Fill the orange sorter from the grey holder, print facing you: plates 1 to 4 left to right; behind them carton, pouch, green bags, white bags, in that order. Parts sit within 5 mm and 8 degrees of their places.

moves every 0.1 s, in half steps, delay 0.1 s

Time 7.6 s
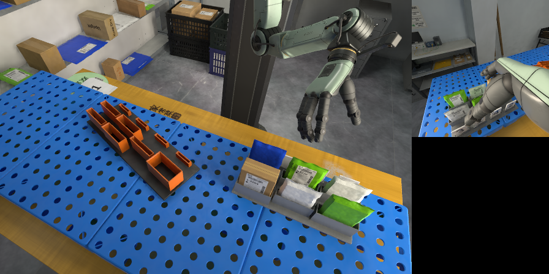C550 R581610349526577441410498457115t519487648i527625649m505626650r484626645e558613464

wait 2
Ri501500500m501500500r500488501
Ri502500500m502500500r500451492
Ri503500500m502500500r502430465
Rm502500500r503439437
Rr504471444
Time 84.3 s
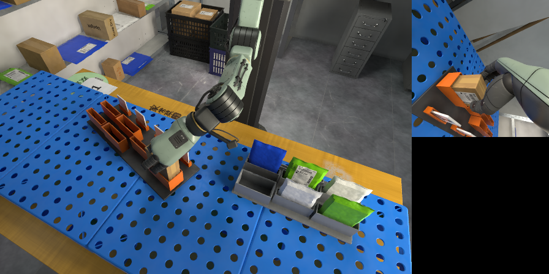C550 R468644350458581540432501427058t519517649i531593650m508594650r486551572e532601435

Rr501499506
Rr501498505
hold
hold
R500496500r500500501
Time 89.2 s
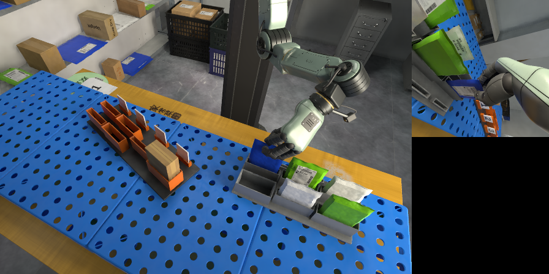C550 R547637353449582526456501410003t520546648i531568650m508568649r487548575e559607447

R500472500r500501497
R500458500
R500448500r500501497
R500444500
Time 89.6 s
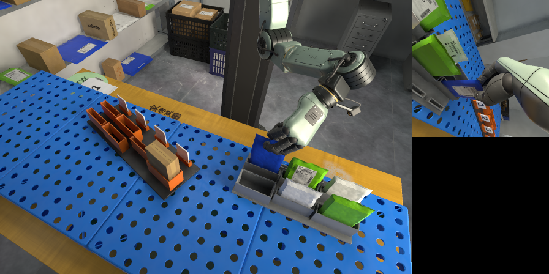C550 R547630353449582525456500410003t520546648i531568650m508568649r487549571e560606445

R496438501r500501497
R486436504501502502500
R457440512502504503500
R427448517503508505500r500501499
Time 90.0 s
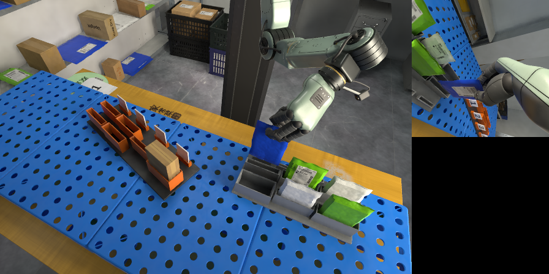C550 R545617354449582526455500411003t520546648i531568650m508568649r487550568e560605442

R403458524506510506500
R388468527507510507500
R380478529507512507500
R379484531507512507500
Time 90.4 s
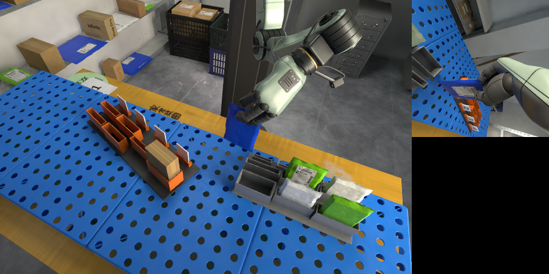C550 R523608360448579533449502414003t520546648i531568650m508568649r487551568e554605441

R379488531507512507500
R377490529506512508500
R376492527504512507500
R378494526504510507500
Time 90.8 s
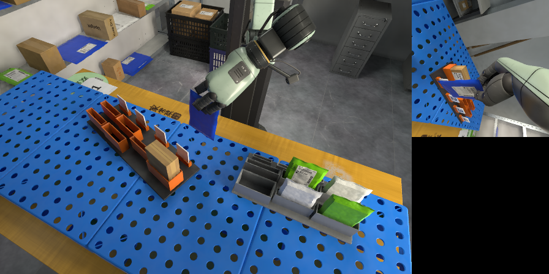C550 R496605368448575542441504419003t520546648i531568650m508568649r487551567e545606442

R377496524503510505500
R377498522502510503500
R376504516498510501500
R380512508494508499500
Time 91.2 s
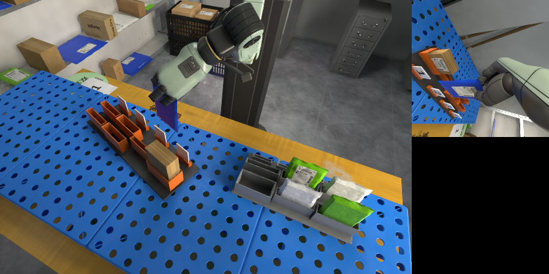C550 R469605374450573548434505425003t520546648i531568650m508568649r487551567e535605441

R397524497488506496500
R419534487483504492500
R451540484484502491500
R478542486487500492500
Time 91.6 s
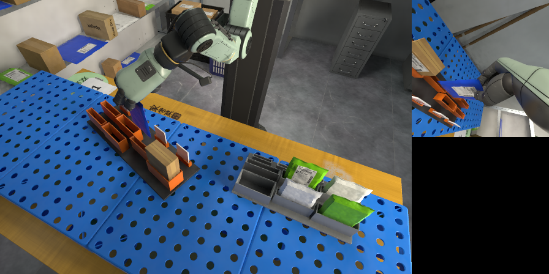C550 R448611373457579544430502428003t520546648i531568650m508568649r487551567e524603441

R494536492491500497500
R501526497
R502516499
hold
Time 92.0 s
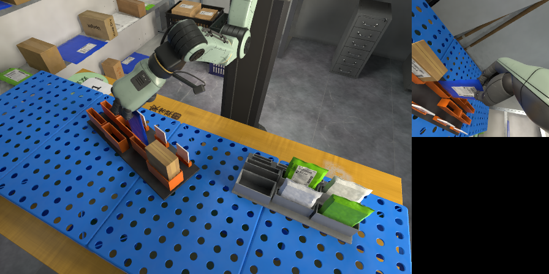C550 R447618372459582540430500428003t520546648i531568650m508568649r487551567e523604443

hold
hold
R502504499
R502508499498498501500
R502510499498496501500
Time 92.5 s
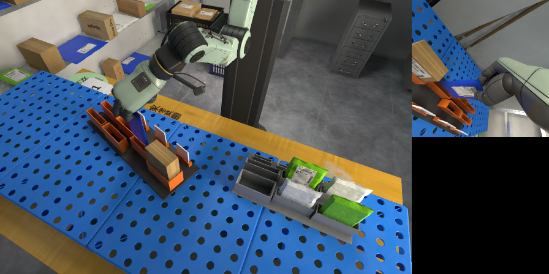C550 R447618372459582540430500428003t520546648i531568650m508568649r487551567e524604443

R501510497497496502500
R499510498
R500510500
R500510500
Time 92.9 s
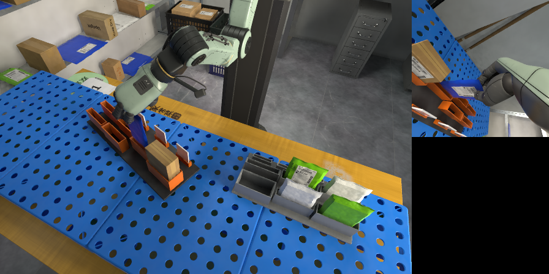C550 R447621371457582537432498427003t520546648i531568650m508568649r487551567e525605445

R500510500
R501508502
R501508502
R500508500
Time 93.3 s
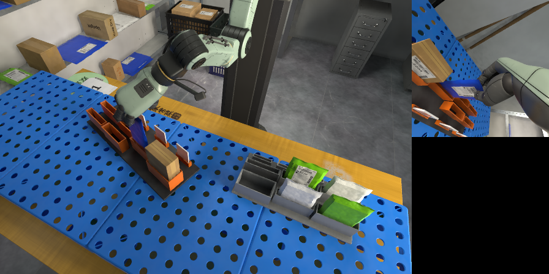C550 R447623371457582537432498427003t520546648i531568650m508568649r487551567e525606446

R500510500
R500508500
hold
hold
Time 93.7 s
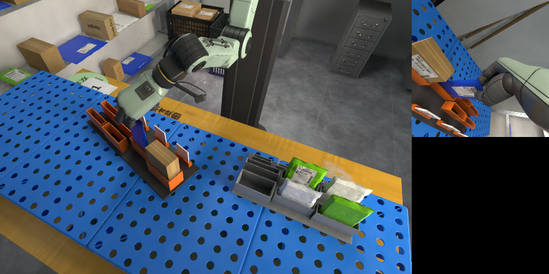C550 R447625371457582537432498427003t520546648i531568650m508568649r487551567e525606447

R500504500
R500512500
R500526500
R502538499
